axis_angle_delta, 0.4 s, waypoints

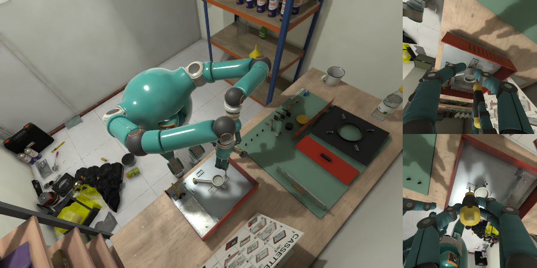R 542 30 205, -1 -2 -100, 45 -89 2, 22, tips 0 -21 144, 12 17 146, -12 20 146. L 473 101 167, 17 -31 -93, 90 44 2, 42, tips 0 15 146, 12 -15 147, -12 -74 146. Base. Camera 836 -185 972, -50 24 -83, 60 79 -13

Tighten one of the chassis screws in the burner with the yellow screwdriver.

right position: -0.1 0.1 0.0; rotation: 0.01 0.02 1.00 49.3; gripper: 0.8; thumb: 0.0 3.5 -1.9; index: 0.0 -3.1 -1.6; middle: 0.0 -3.3 -1.8
left position: 0.0 0.0 0.0; rotation: -0.73 0.67 0.12 0.1; gripper: 4.3; thumb: 0.0 -0.1 0.0; index: 0.0 0.0 0.0; middle: 0.0 0.0 0.0
base: 0.0 0.0 0.0
